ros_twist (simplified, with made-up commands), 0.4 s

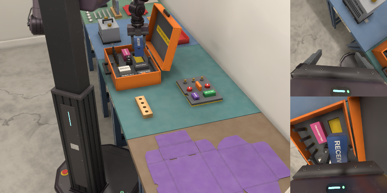R 359 -108 927, -1 -1 -100, 47 -88 0, 48. L 338 337 969, 34 0 -94, 0 -100 0, 110. Base. Camera -1229 -908 1817, 74 36 -57, 42 -91 -3

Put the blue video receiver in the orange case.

right_twist: {linear: {x: 0.084, y: 0.068, z: -0.089}, angular: {x: 0.01, y: -0.01, z: 0.41}}
right_gripper: {position: 0.038}
left_twist: {linear: {x: 0.000, y: 0.002, z: -0.001}, angular: {x: 0.00, y: 0.00, z: 0.00}}
left_gripper: {position: 0.110}
cmd_vel: {linear: {x: 0.000, y: 0.000}, angular: {z: 0.000}}
